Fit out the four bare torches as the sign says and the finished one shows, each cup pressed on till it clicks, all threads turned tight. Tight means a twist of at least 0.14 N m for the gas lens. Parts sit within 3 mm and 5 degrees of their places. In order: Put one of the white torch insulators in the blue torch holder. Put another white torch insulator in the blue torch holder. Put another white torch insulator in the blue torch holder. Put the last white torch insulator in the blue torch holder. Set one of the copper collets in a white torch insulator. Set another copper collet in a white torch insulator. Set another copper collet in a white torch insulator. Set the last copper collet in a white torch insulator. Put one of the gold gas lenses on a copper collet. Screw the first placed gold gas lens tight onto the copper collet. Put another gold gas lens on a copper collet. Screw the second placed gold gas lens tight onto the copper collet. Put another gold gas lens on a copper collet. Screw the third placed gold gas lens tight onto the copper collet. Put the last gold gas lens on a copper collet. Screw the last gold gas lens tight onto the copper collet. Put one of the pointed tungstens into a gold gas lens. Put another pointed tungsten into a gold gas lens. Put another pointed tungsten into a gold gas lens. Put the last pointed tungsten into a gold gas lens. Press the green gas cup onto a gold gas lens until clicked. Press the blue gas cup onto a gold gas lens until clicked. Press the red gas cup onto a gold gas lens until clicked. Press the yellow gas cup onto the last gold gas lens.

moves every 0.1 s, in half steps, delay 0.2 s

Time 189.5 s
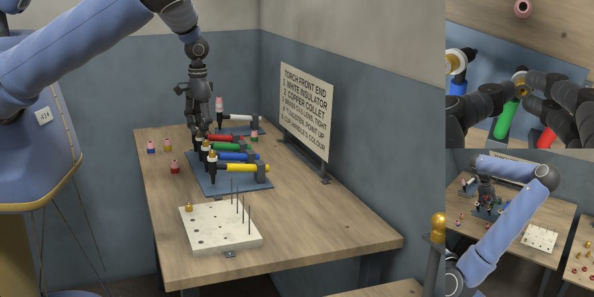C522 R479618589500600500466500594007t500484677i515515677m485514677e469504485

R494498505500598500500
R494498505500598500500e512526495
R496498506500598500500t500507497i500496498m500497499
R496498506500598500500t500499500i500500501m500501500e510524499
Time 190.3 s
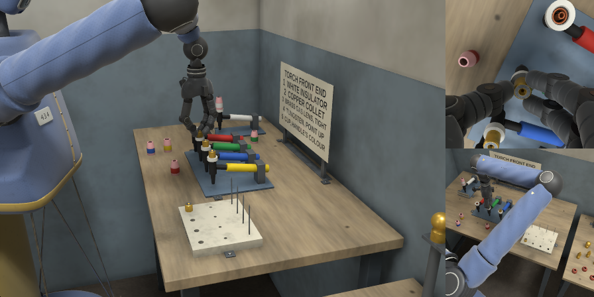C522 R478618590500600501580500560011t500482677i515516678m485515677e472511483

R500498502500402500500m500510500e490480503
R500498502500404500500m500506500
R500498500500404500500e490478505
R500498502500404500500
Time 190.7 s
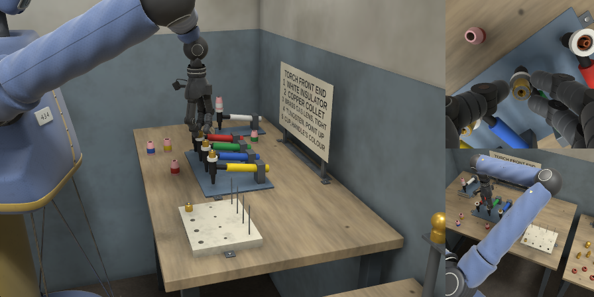C522 R478618590499600500525500597026t500474677i515523678m485524677e470507484

R500498502500404500500
R500498502500404500500e490480505
R500496504500402500500
R500498504500400500500e485474509
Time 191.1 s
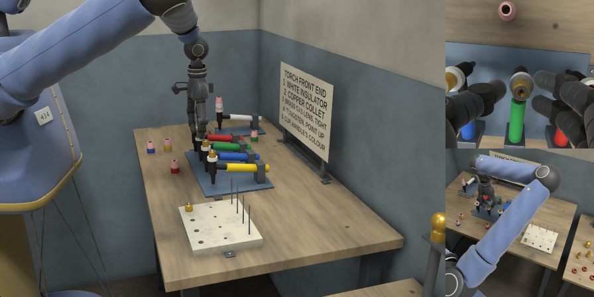C522 R479618590500600500464500593029t500473677i515524678m485525678e468503485

R500498504500398500500
R500498504500400500500
R498498504500400500500e487478509
R498498504500400500500
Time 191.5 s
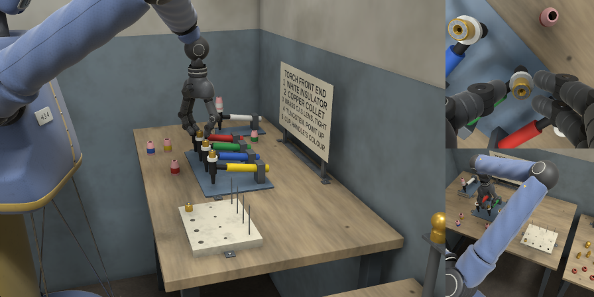C522 R479618590500600499410500544029t500473677i515524678m485525678e465497487

R498496504500400500500e483474509
R498498504502400500500
R498498502500400500500e483474509
R498498504500400500500
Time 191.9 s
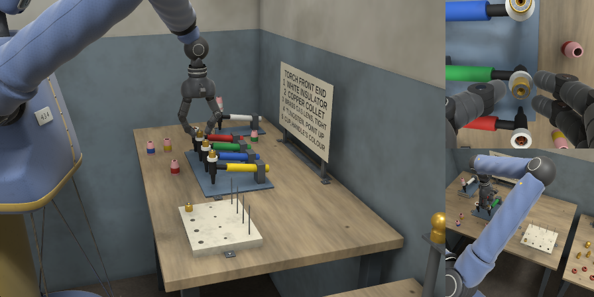C522 R479618590500600499404500472029t500473677i515524678m485525678e462492490

R497496506500398500500e483474513
R496498504500398500500t500504499i500497500m500498500
R496498502500400500500t500506499i500496500m500496500e481474510
R496498502502400500500t500506500
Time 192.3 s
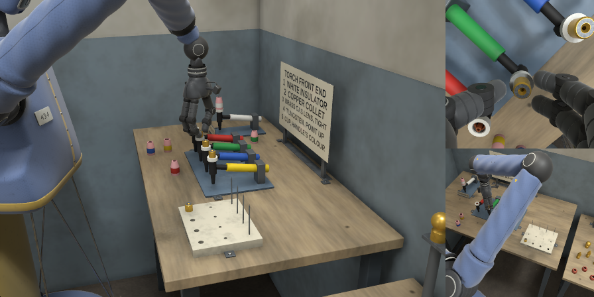C522 R479618591500600500449500414029t500473677i515524678m485525678e458486492

R496498500500400500500t500504500i500496500m500496500e479476510
R496498500500400500500t500504500i500496500m500496500
R496498502500400500500t500505500i500496500e479474514
R496496502500400502500i500496500m500496500
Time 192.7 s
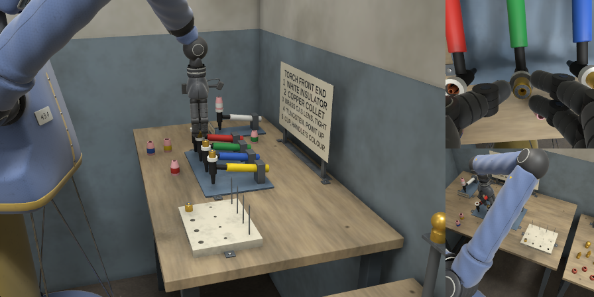C522 R478618591501600500530500404018t500480676i515520678m485521678e452479496

R496498500500426502500t500499500i500496500m500496500
R498498500500466500500i500500501
Rt500501500i500499500m500501501
Rt500508498i500496498m500498499
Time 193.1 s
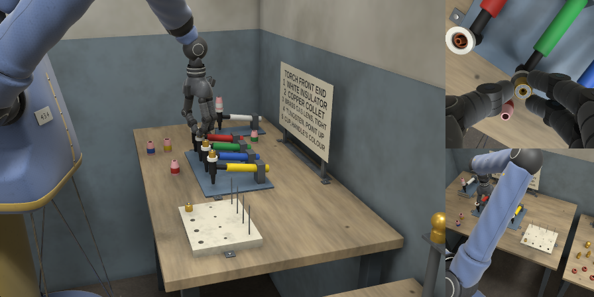C522 R478618591500600500577500436012t500482677i515517678m485517678e449475498

R498498504500500500500t500514495i500491496m500494497
Rt500516494i500489496m500490496
R500498502500510500500t500514494i500490496
R500498502500546500500t500514494
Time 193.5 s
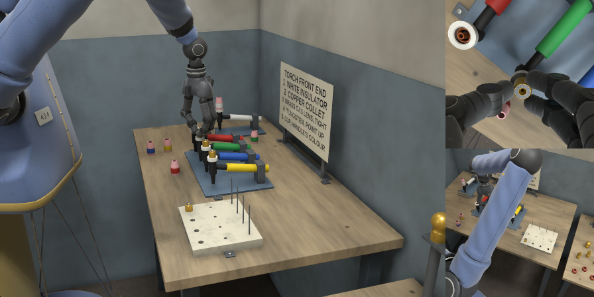C522 R478618591500600500580500440009t500484676i515515677m485515677e449475498

R500498502500584500500e519522486
R502498502500600500500
R500496502498602498500
R500498500498604500500
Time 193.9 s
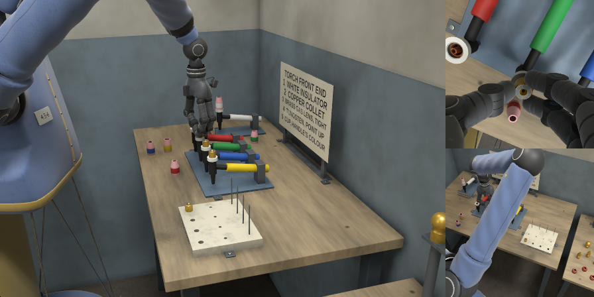C522 R478618591500600501548501413007t500485676i515514677m485514677e452479496

R500498500500604500500e523528486
R500496500500602500500
R500496500498602498500
R498498500498602500500
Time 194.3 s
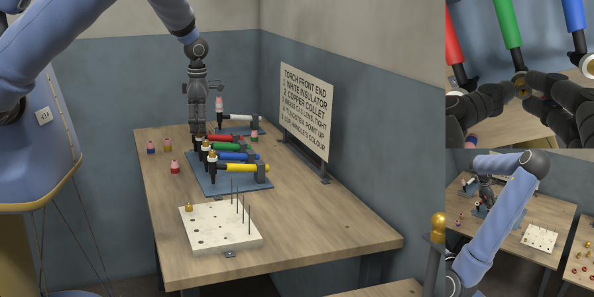C522 R479618591500600501475501403007t500484676i515514677m485514677e457485492

R498498500498600500500e519528490
R498498498498598500500
R496496500498598500500
R496498500500582500500e515524491
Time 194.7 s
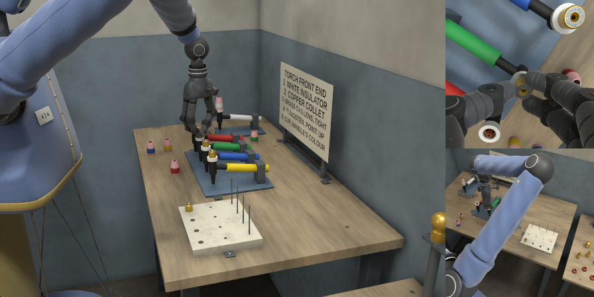C522 R479618591500600500416500446007t500484676i515514677m485514677e461491490

R496498500500546500500
hold
hold
R496496502498524500500
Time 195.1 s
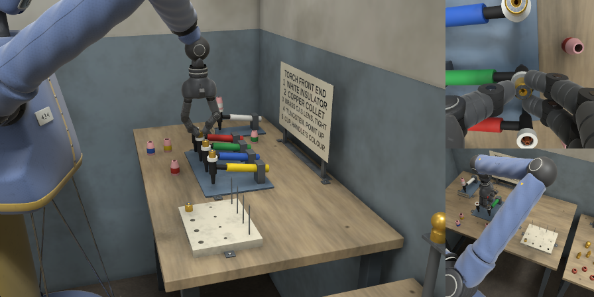C522 R480618590500600500400500491007t500484676i515514677m485514677e463493489

R496496502500548500500t500522489i500485494m500487494
R496496504500558500500t500531483i500479491m500480491
R496496502500560500500t500531482i500478490m500479490
R496496504498562500500t500531482e510514497
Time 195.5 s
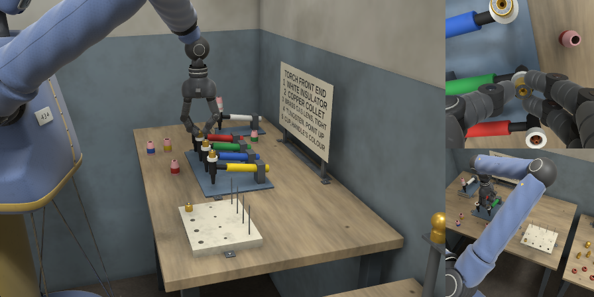C522 R480618590500600500401500513006t500485676i515513677m485514677e464496488

R496496504500562500500
R496496504500560500500
R496496504500558500500e508516497
R498498502500486500500
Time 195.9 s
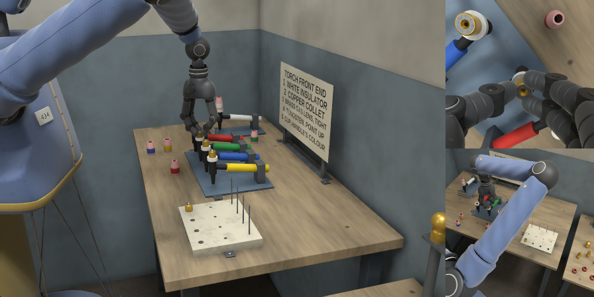C522 R480618590500600500417500555005t500486676i515513677m485513676e466500486

hold
hold
hold
hold
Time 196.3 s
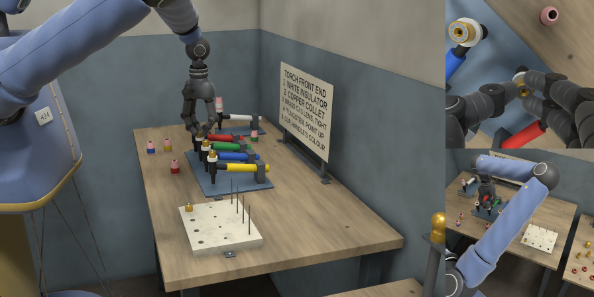C522 R480618589499600500416500555004t500486675i515513677m485513676e466499486

R498498504500512500500
R498498504500522500500
R498498504500516498500
hold
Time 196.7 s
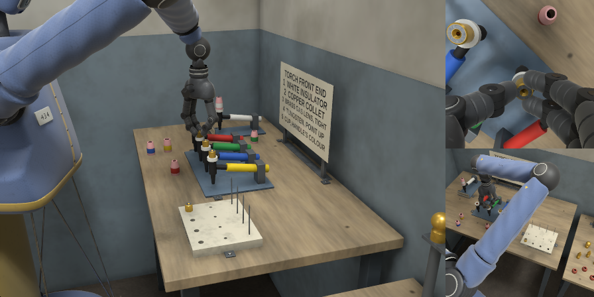C522 R480618589499600500421499561004t500486675i515513677m485514676e467500486

R498498504498502500500
hold
hold
R498498502500500500500
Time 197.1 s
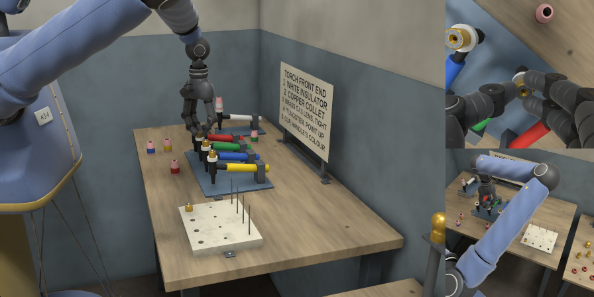C522 R480618589499600500422500563005t500486675i515513677m485514676e467500486

hold
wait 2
R498498502500500500500
hold
hold
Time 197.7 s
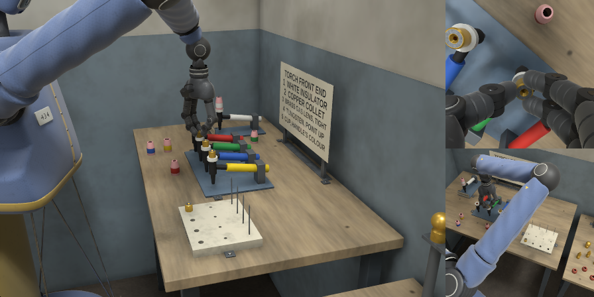C522 R480618589499600500422499562004t500486675i515513677m485514676e467500486

hold
Rt500528484i500480491m500479491
Rt500514493i500490496m500490496
Rt500499500i500500501m500499500
Rt500498500i500502500m500501500
Rt500498500i500503500m500503500
Rt500497500i500504500m500504500
Rt500492500i500509500m500508500
Rt500492501i500511501m500509501
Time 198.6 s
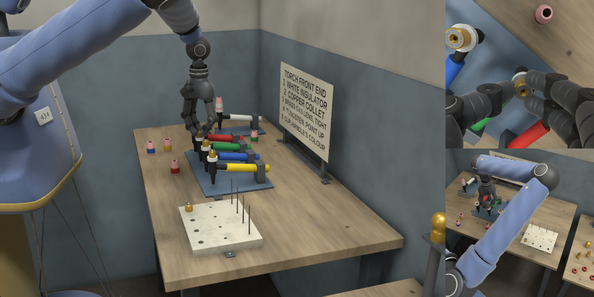C522 R480618589499600500422499562010t500483676i515515677m485517677e467500486

Ri500510501m500510501
Ri500504501m500503501
hold
R498486502500502498500t500499500i500499500m500498500
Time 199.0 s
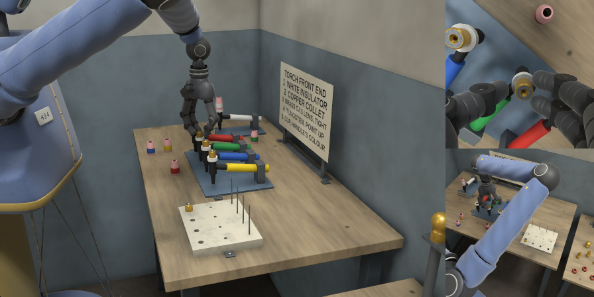C522 R480618589499600500422499562028t500475676i515525678m485526678e467500486

R498470504
R498456496
R497452486
R496458457500492500500i500499500
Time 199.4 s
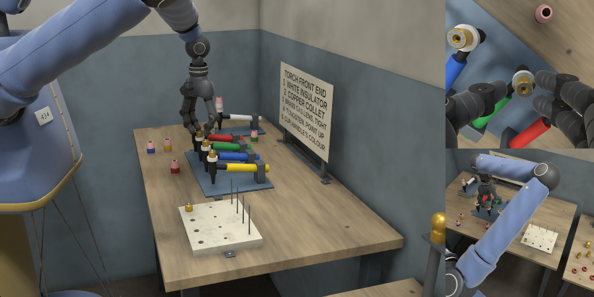C522 R480616589500600500422500563028t500475677i515525678m485525678e466499485

R497470423500480500500e470480425
R495482399500472500500e466484407
R493492391500470500500e464494401
R495500393498470500500e464502401
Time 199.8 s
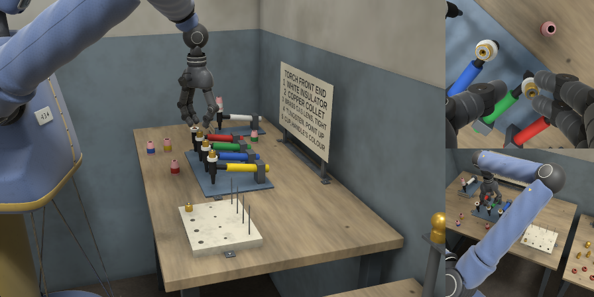C522 R479607577500600500417500555028t500474677i515525678m485525678e458493469

R495506393498468500500e464510403
R495510393498468500500e462512402
R495514391498468500500e460516402
R493518393498470502500e460522406
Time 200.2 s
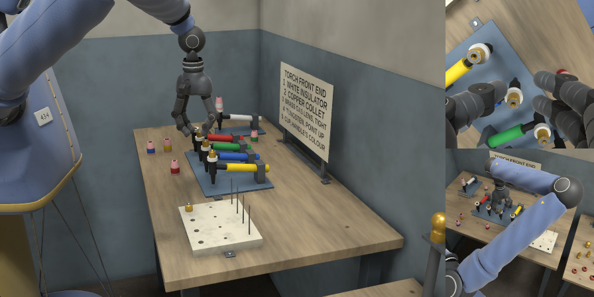C522 R478608553501600501406500534028t500474677i515524678m485525678e450494448

R493524395498470502500e460526408
R495530397498468500500e458530410
R495536397498468500500e457534414
R494544405498472500500e463540421
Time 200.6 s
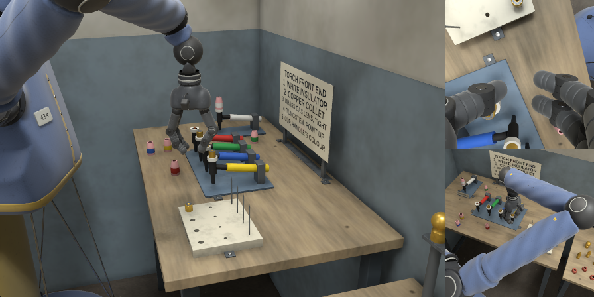C522 R477612533500600501401500515028t500474677i515524678m485525678e443498433

R495554417498476500500e472546429
R497554442498484500500e484542450
R497546470e498534474
R497528490498498498500e503520488
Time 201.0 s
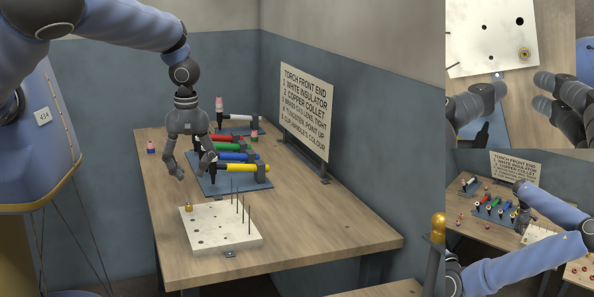C522 R476623510500600501400500492028t500474677i515524678m485525678e434508414

hold
hold
hold
R500500502
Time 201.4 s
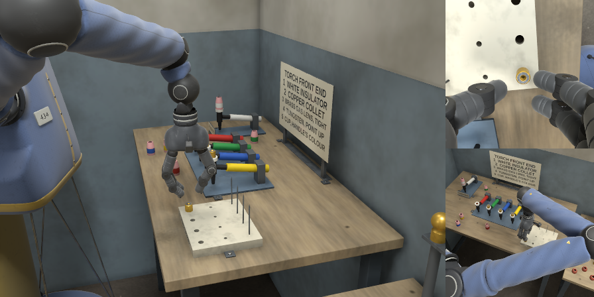C522 R476629507501600500400501490028t500474677i515524678m485525678e434510413

R500512502
R498526502
R498536502500500502500
R498538502t500504500i500495500m500496500
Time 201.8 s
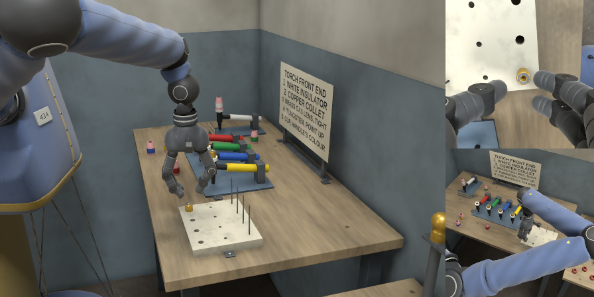C522 R476630507501600500400501490028t500474677i515524678m485525678e435511413

R498534502t500505500m500495500
R498526504i500495500e508516499
R498512504t500505500i500494500m500495500
Rt500505500i500495500m500495500
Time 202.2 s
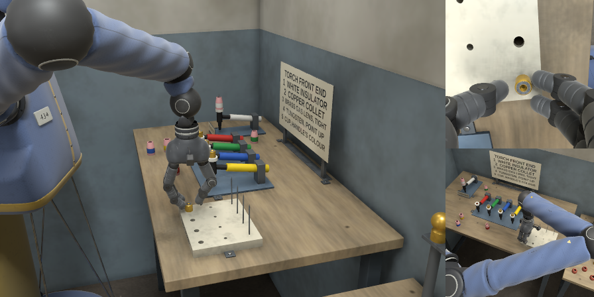C522 R476638507500600500400500490022t500477677i515521678m485523678e438516413

Rt500505500i500494500m500495500
R498498502t500505500i500500499m500495500
Rt500499500m500495500
Rt500503498i500496498m500498499
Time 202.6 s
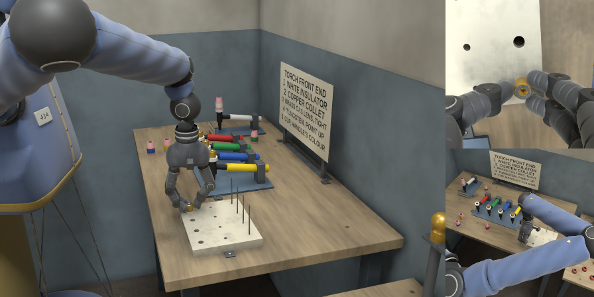C522 R476640507500600500400500490012t500483677i515516679m485517678e439516413

Rt500508496i500491497m500495497
Ri500491498
Rt500509497m500494498
Rt500509497i500492498m500494498
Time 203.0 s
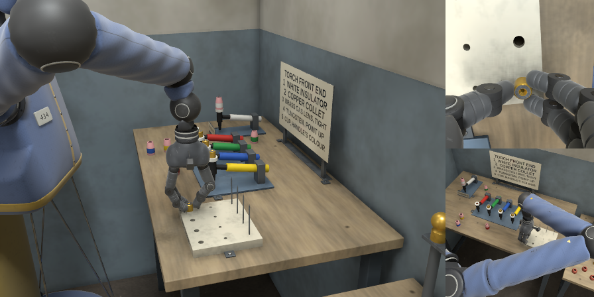C522 R476640507500600500400500490009t500484676i515515677m485515678e439516413

hold
hold
R498480502
R498464502
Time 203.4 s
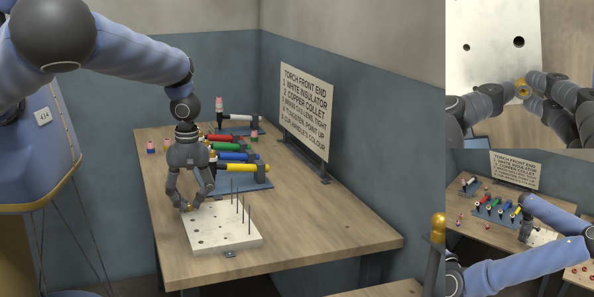C522 R476640507500600500400500490008t500484676i515515678m485515677e439516413

R497454506
R499452512500498500500
R497454534500486500500t500510496i500491496m500493497e500470520
R497460556500472500500t500511495i500489496m500492497e515464541
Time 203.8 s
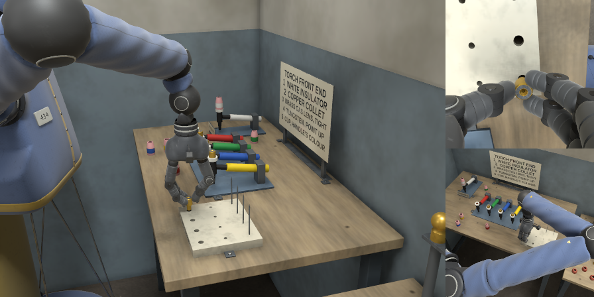C522 R476634508500600500400500490008t500485676i515515678m485515677e437514413

R496462572500452500500t500513494m500491496
R495466576500436500500i500489496m500491497
R493468576500428500500t500511495i500490496m500492497
R495468576500428500500t500512495i500488496m500491497e525468560
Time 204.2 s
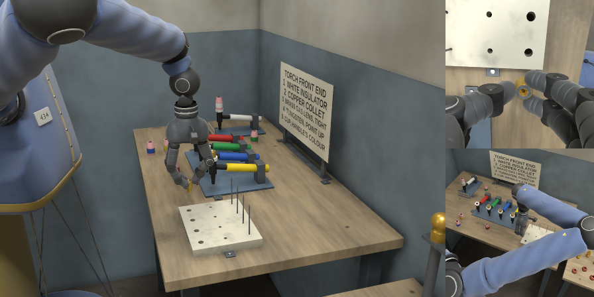C522 R476625520500600500407500464007t500485676i515515678m485515677e441504425

R495468578500428500500e521466562
R495470580502428500500e519470562
R493472578502428500500e519474560
R495472578502430500500e517474560
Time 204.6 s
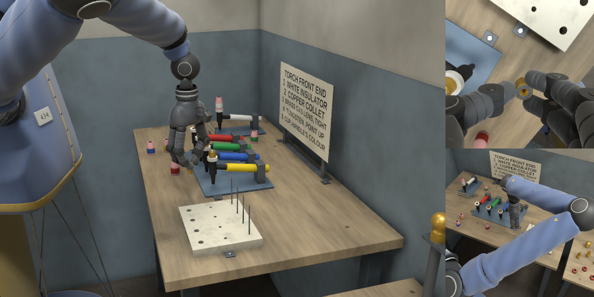C522 R475619536500600500438500421007t500485675i515515678m485515677e446496439

R495472578500430500500e517476564
R493474580500428500500e514476567
R493474580502428500500e510474565
R493474580502428500500e508476565
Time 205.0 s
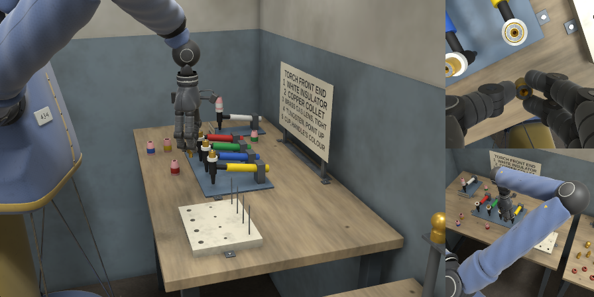C522 R475613552500600499487499401007t500485676i515515678m485515677e450490455

R495476580502428500500e508478569
R495478580500428500500e506478571
R495478580500428500500e504478571
R493478580500428500500e500480570
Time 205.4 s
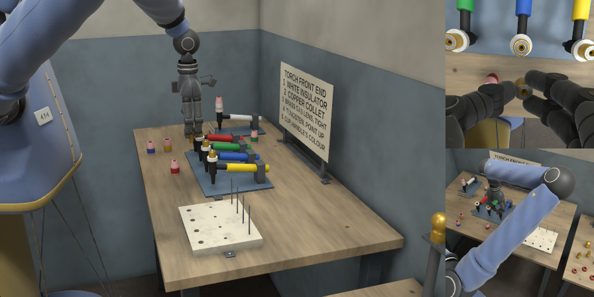C522 R474609569500600500540500408007t500485676i515515678m485515677e451484471

R493480580502428500500e498480570
R493482580502428500500e496480572
R495482582502428500500e493480576
R495484582500430500500
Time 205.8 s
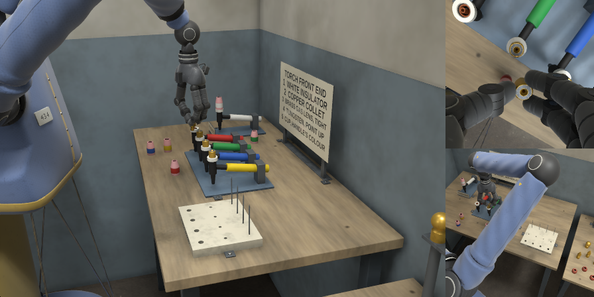C522 R473605584500600499577500436007t500485676i515515678m485515677e451480483

R495490584500442500500
R495496580500456500500
R495508564502476500500
R494514542
